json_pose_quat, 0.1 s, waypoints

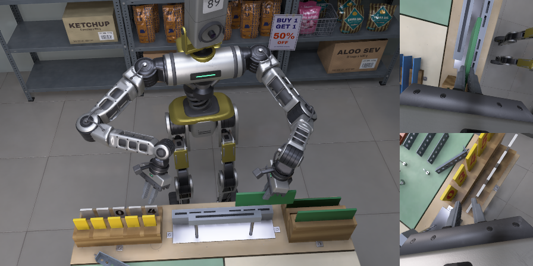R 451 -274 157, 31 -40 -86, -80 -61 -1, 24. L 556 127 229, -3 -26 -97, -99 12 0, 7. Base. Camera 1230 -187 1322, -67 9 -74, 16 99 -2
{"right": {"position": [0.451, -0.274, 0.157], "rotation": [0.113, 0.865, -0.429, 0.234], "gripper": 0.024}, "left": {"position": [0.556, 0.127, 0.229], "rotation": [0.098, 0.657, -0.743, 0.085], "gripper": 0.007}, "base": [0.000, 0.000, 0.000]}

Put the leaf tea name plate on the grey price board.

{"right": {"position": [0.449, -0.274, 0.149], "rotation": [0.132, 0.829, -0.496, 0.223]}, "left": {"position": [0.559, 0.076, 0.239], "rotation": [0.097, 0.658, -0.741, 0.088], "gripper": 0.000}, "base": [-0.001, 0.000, 0.000]}
